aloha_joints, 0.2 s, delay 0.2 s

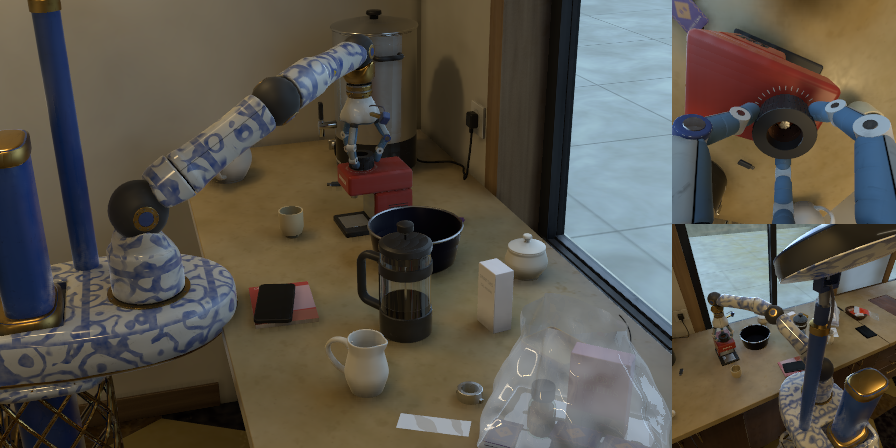R joints -12 59 58 46 -47 91 -124, 577 324 175, 1 0 -100, -99 12 -1, 53, tips 0 -34 146, 31 17 146, -31 16 147. Torso joints 580. Base. Camera 75 -1604 877, 20 89 -40, 97 -23 -4
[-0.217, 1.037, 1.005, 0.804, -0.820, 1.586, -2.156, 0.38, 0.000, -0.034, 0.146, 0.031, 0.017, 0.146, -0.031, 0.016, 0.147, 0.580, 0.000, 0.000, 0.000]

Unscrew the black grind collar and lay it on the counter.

[-0.215, 1.033, 1.005, 0.809, -0.819, 1.585, -2.137, 0.40, 0.000, -0.035, 0.146, 0.033, 0.018, 0.146, -0.032, 0.018, 0.147, 0.580, 0.000, 0.000, 0.000]
